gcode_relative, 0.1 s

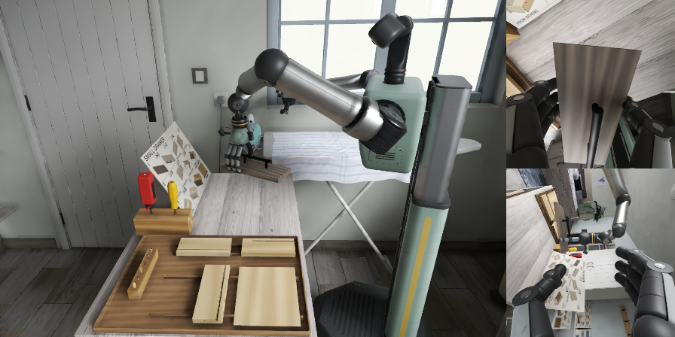R 506 -266 340, 2 100 0, 1 0 100, 75, tips 0 -47 145, 23 46 147, 0 45 146, -23 46 147. L 551 114 186, -5 2 -100, -21 -98 -1, 90, tips 0 56 145, 23 -52 146, 0 -52 146, -23 -52 147. Base. Camera 76 1222 725, 33 -84 -42, -93 -36 -2

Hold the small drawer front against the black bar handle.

T1 G91 G1 X0.0 Y0.0 Z0.0 A0.0 B0.0 C0.0 S75.5
T2 G91 G1 X3.1 Y8.9 Z5.9 A0.0 B0.1 C3.1 S75.7
